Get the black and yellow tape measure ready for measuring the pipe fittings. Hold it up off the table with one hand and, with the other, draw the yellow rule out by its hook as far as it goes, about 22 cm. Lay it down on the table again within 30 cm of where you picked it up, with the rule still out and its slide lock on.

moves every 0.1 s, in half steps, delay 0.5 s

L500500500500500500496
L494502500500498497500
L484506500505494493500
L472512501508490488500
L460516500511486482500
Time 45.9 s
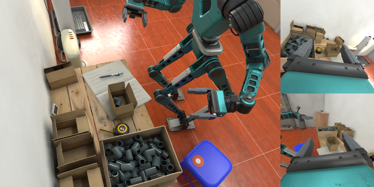C554 R508650464508507401404474490094e568668546 L563660356400507501500484599094e653656420

L452520500513484478500
L446522499513482475500
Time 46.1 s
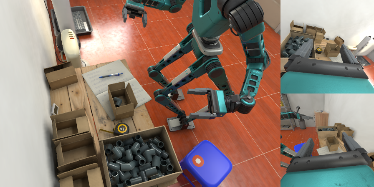C554 R508650464508507401404474490094e568668546 L563660356400507501500484599090e653656420

L443522502515480474500e490512464
L443520502515478474500e458534479
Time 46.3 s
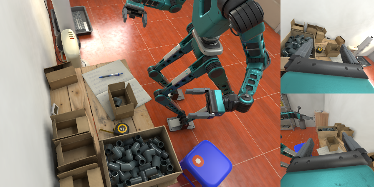C554 R508650464508507401404474490094e568668546 L560661356401511498496482598090e653656420

L443522499515478474500
L443524499516478473500
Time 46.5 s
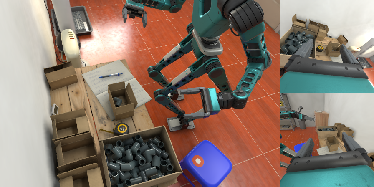C554 R508650464508507401404474490094e568668546 L554664356403521492487477596090e655655416

L446524499516478473500
L446524499516478473500
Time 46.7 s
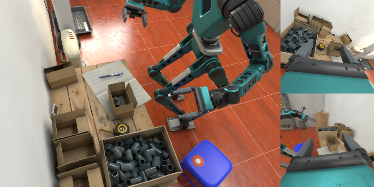C554 R508650464508507401404474490094e568668546 L547666356406531486478473594090e654656412

L456520498513480475500
L470512499510486484500
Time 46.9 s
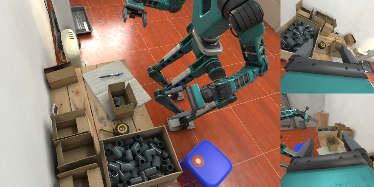C554 R508650464508507401404474490094e568668546 L542668356409538482470472591090e651659411

L480508501506492489500
L480508501505492490500e471504485
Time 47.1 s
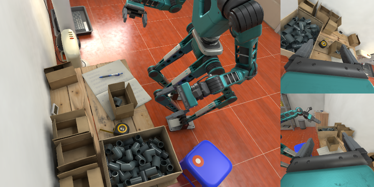C554 R508650464508507401404474490094e568668546 L536670356415548478460469586090e641665411

L477504498503492492500e513490417
L479506500505494490500e547466344
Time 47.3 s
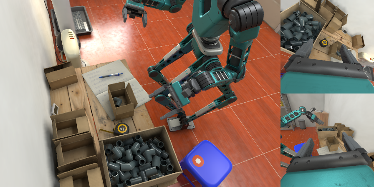C554 R508650464508507401404474490094e568668546 L530673356422558474450469581090e629670411

L480510504506494489500e542438317
L481514503508492491500e508442360
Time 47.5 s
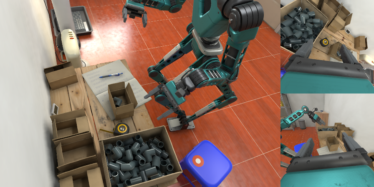C554 R508650464508507401404474490094e568668546 L527674356427563473445469577090e622672410

L482514500509490489500e478472432
L479512503508492488500e460494469
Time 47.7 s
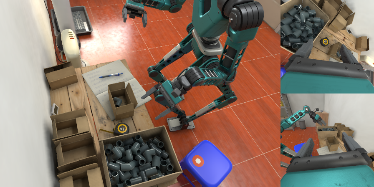C554 R508650464508507401404474490094e568668546 L525675356430566472441470575090e618673409

L473512502508490488500e446498478
L462520502511484482500e422502483
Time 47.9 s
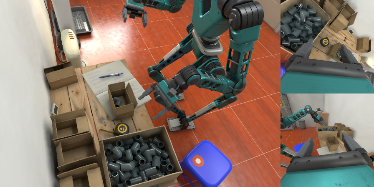C554 R508650464508507401404474490094e568668546 L522675356434569471438471573090e623670392

L452526502514482477500e402498485
L450532504516480473500e401488480
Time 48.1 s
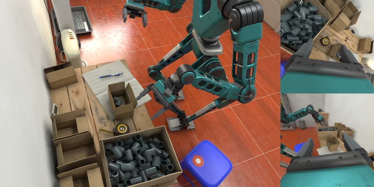C554 R508651464508507401404474490094e568668546 L520677356438572470434472570090e625663376

L453534501516480473500e405476477
L455538500515480474500e412472481
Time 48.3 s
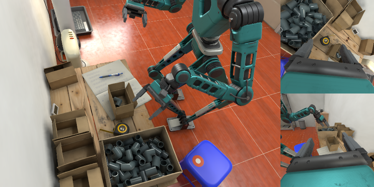C554 R508650464508507401404474490094e568668546 L518678356442576470431473567090e620662372

L456546498515480474500e417470487
L460556497516480476500e421470495
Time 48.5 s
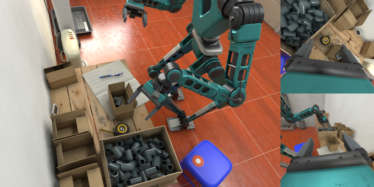C554 R508650464508507401404474490094e568668546 L513681356450582470424476560090e612662370

L469566492514480477500e433470500
L482572489513484481500e451474498
